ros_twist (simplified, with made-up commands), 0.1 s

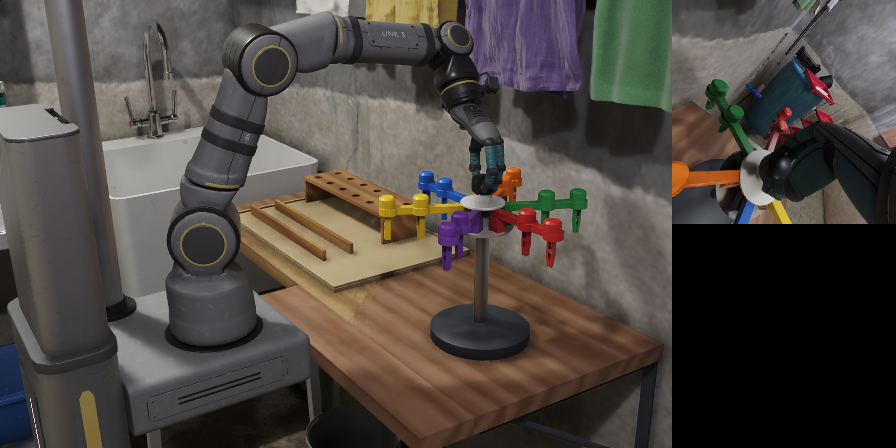R 456 -153 268, -1 0 -100, -19 -98 0, 30, tips 12 17 105, 18 61 106, 3 59 105. Base. Camera -318 -1054 632, 46 82 -34, 86 -50 -3

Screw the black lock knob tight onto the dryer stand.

twist: {linear: {x: -0.009, y: 0.004, z: 0.004}, angular: {x: 0.01, y: -0.01, z: 1.95}}
gripper: {position: 0.033}
thumb: {thumb_x: -0.003, thumb_y: -0.011, thumb_z: 0.003}
index: {index_x: 0.000, index_y: 0.021, index_z: 0.003}
middle: {middle_x: 0.000, middle_y: 0.000, middle_z: 0.000}
cmd_vel: {linear: {x: 0.000, y: 0.000}, angular: {z: 0.00}}
